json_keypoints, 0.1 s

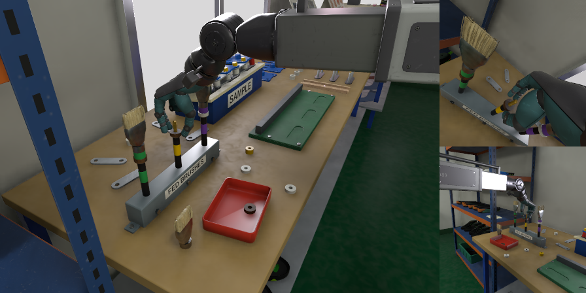R 758 62 154, 0 1 -100, 100 -1 0, 32, tips 15 24 122, 24 71 123, 6 72 123, -9 31 78, -19 33 70. Camera 382 533 480, 42 -74 -53, -87 -49 0
{"arm": {"points": [758.7, 60.7, 273.8, 732.2, 61.7, 153.8, 784.6, 61.4, 153.7], "thumb": [15.1, 23.9, 121.8], "index": [23.7, 71.1, 122.9], "middle": [6.3, 71.5, 122.8], "ring": [-8.6, 31.4, 78.1], "little": [-18.5, 32.7, 70.2]}}

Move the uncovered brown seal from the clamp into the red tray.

{"arm": {"points": [758.1, 60.5, 264.7, 731.8, 61.4, 144.8, 784.2, 61.1, 144.7], "thumb": [15.2, 23.8, 121.7], "index": [23.6, 70.5, 122.9], "ring": [-8.6, 31.3, 77.6], "little": [-18.2, 32.8, 70.4]}}
